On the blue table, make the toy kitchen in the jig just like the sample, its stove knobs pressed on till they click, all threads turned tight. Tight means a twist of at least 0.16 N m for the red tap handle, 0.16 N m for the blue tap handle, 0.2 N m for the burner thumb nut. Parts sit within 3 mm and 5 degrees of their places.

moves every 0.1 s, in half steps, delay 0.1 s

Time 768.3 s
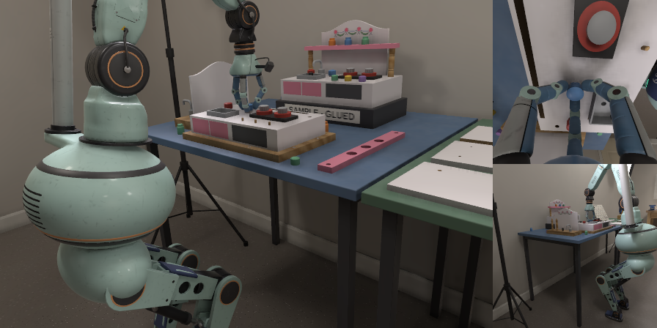C519 R501552532500600501403500476024t500480647i518510647m483510647e451426496

R500500500499598501500t500510495i485493493m513492493
R499500499499610501500t500516491i477488486m521488486
R500500500500610500500t500519490i476487485m523486484
R500500500501610501500t500518490
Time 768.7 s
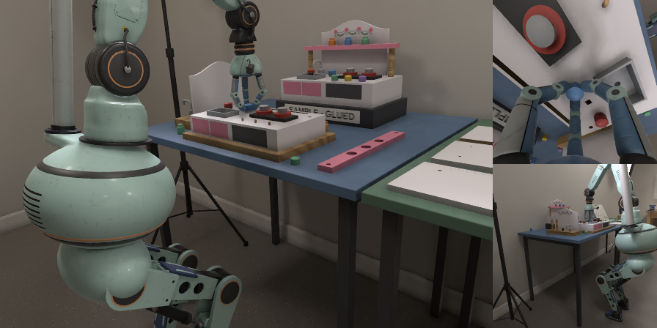C519 R501552532500600500412500547020t500482646i516509646m485509646e451426496

R500498500501608501500
R500498500500610500500
R499498501500610500500t500517491
R499498501501612501500
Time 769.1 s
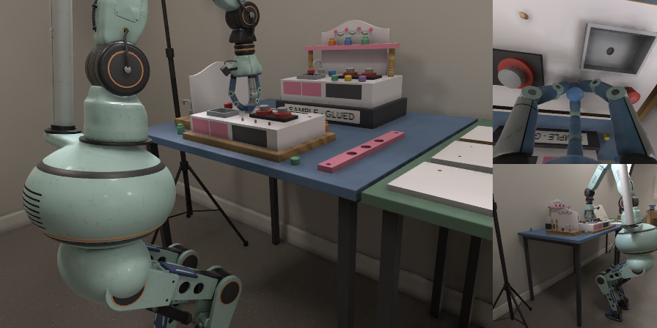C519 R501552532500600500474500597020t500482646i516509646m485509646e451426496

R499498501501612501500
R499498501499608501500
R499498501499610501500
R499498501501610501500
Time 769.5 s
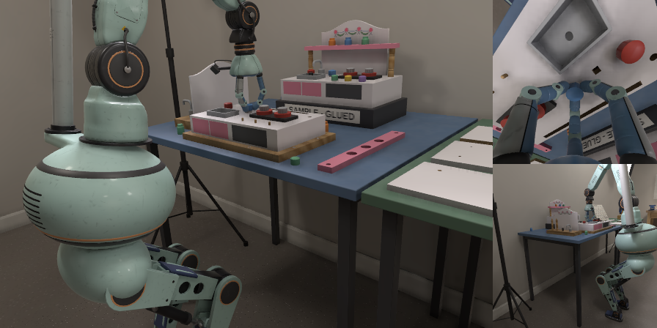C519 R501552532500600500555500583020t500482646i516508646m485509646e451426497

R499498501503608500500
R499498501500610500500
R499498501500610500500
R499498501500612500500
